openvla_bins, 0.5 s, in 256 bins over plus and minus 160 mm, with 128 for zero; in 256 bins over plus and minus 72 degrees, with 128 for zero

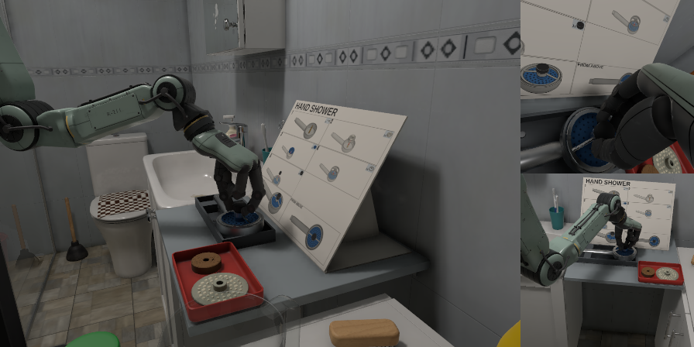R -45 65 742, 3 96 29, 93 9 -37, 22, tips 20 36 149, 31 77 150, 8 76 149, -13 51 67. Base. Camera 342, -2 -96 -28

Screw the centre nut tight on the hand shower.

128 128 128 129 190 146 15 128 128 128 128 128 128 128 128 128 128 128 128 128 128 128
